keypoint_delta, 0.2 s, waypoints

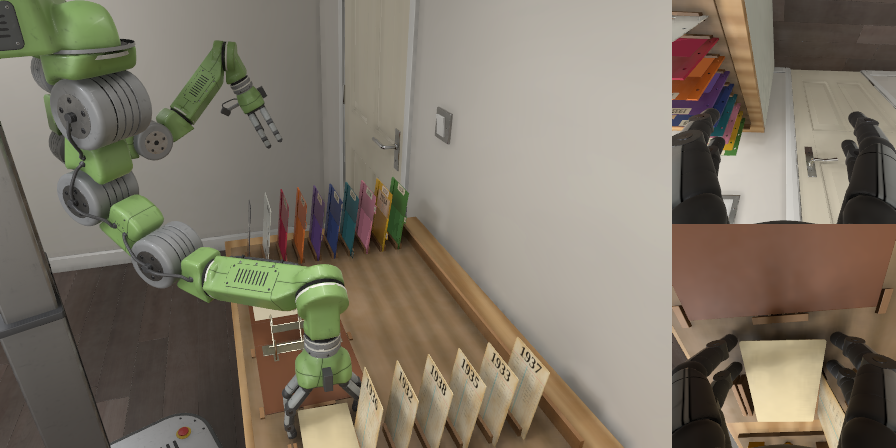R -28 694 597, 1 100 -9, 98 1 19, 104, tips 18 -60 147, 18 60 147, -18 60 147, -18 -60 147. L -204 431 1416, 41 91 11, -26 0 97, 126, tips 18 79 144, 18 -79 144, -18 -79 144, -18 79 144. Base. Camera 719, -1 46 89, 100 1 0

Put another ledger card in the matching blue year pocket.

R500500500500500500500501500t500501500i500500500m500500500r500500500 L500500500t500500500i500500500m500500500r500500500 B500499500
